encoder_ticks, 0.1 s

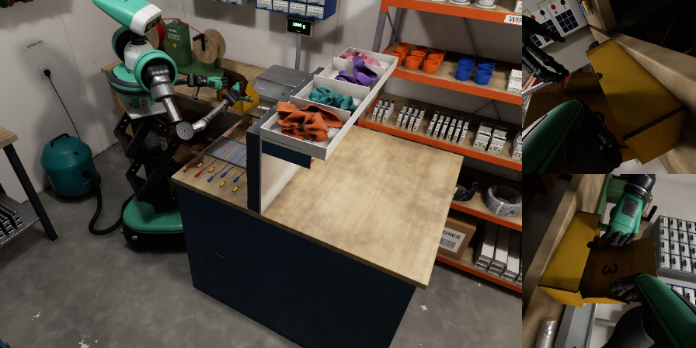R joints 0 42 -7 117 82 -34 -105, 513 -179 988, 89 11 -44, -3 98 19, 96, tips 15 -12 123, 21 105 124, 4 107 125, -13 107 121, -28 104 102. L joints 8 22 -41 117 -32 -41 -31, 506 53 957, 90 37 -25, -38 93 1, 0, tips 16 -28 123, 20 -39 121, 4 -40 122, -11 -42 119, -27 -49 109. Torso joints 318. Base. Camera -411 -1876 1982, 40 66 -63, 86 -51 1
2045,2522,1972,3376,2984,1664,848,96,15,-12,123,21,105,124,4,107,125,-13,107,121,-28,104,102,2134,2297,1582,3379,1690,1581,1697,0,16,-28,123,20,-39,121,4,-40,122,-11,-42,119,-27,-49,109,318,0,0,2048

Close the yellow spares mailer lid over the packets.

2085,2513,1997,3413,2787,1613,1220,96,15,-12,123,21,106,124,4,107,125,-13,107,121,-28,104,102,2135,2296,1581,3376,1694,1580,1697,0,18,-59,111,17,-16,104,5,-37,121,-11,-43,120,-27,-49,109,318,0,0,2048
